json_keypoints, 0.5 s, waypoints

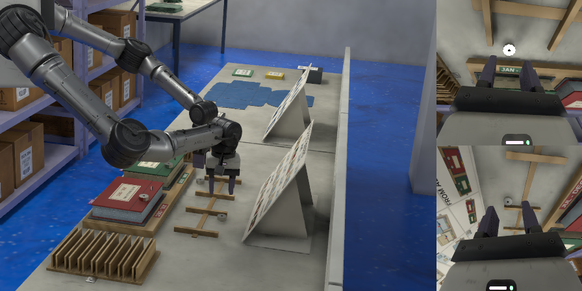R 587 -212 124, 0 0 -100, -99 14 0, 45. L 590 114 80, 0 0 -100, -48 -88 0, 45. Base. Camera 180 -1899 862, 21 92 -33, 98 -20 6
{"right": {"points": [587.4, -211.7, 243.8, 619.7, -216.2, 123.8, 554.9, -207.2, 123.8]}, "left": {"points": [590.3, 114.7, 200.3, 574.9, 85.6, 80.4, 606.1, 143.1, 80.2]}, "base": [0.0, 0.0, 0.000]}

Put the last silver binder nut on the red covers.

{"right": {"points": [587.3, -211.7, 244.1, 619.6, -216.3, 124.0, 554.8, -207.2, 124.1]}, "left": {"points": [589.7, 115.5, 135.2, 576.7, 90.8, 15.3, 603.1, 139.5, 15.2]}}
